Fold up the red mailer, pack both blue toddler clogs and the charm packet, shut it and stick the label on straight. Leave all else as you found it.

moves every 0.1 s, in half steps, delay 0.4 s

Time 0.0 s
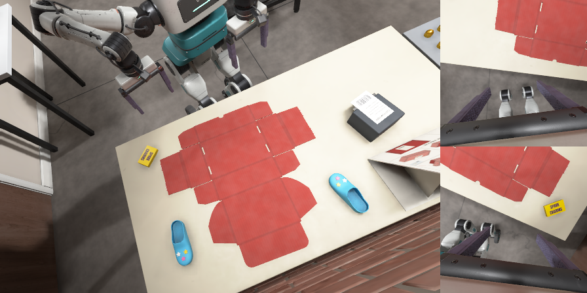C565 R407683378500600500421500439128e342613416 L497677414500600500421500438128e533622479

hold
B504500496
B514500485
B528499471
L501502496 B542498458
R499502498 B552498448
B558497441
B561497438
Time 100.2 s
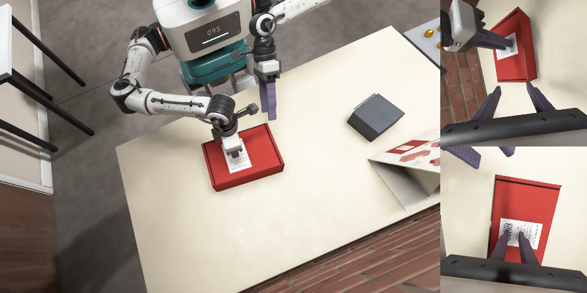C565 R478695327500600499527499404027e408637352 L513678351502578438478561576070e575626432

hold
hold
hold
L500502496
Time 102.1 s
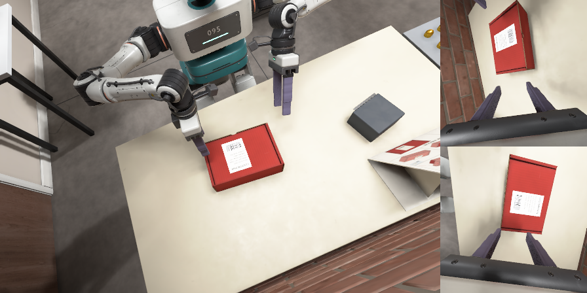C565 R452676327504599487527486405070e380630357 L520676353498581441478557579070e580629439

hold
hold
hold
hold
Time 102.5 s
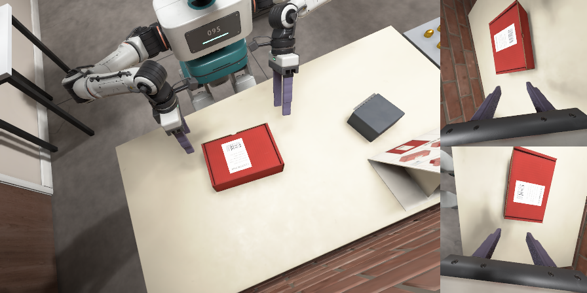C565 R444673328505598483527483405070e373631360 L520677352498581441478557579070e580629439

hold
hold
hold
hold
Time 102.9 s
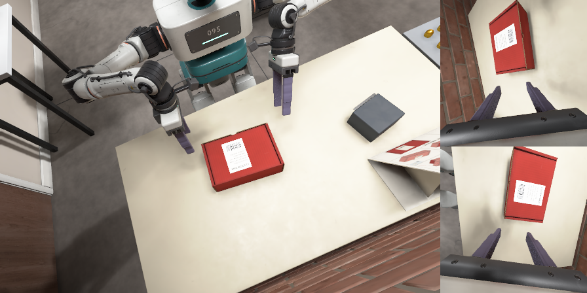C565 R444673328505599484527483405070e373631360 L520677353498581441478557579070e580629439

hold
hold
hold
hold
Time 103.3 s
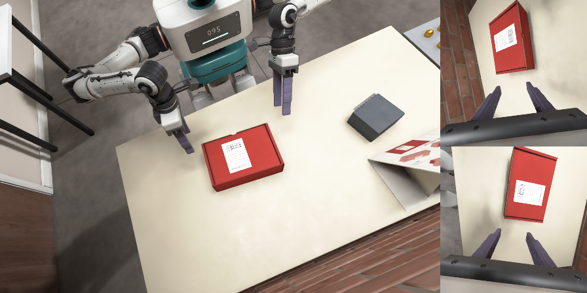C565 R444673328505599484527483405070e373631360 L520677353498581441478557579070e580629439

done
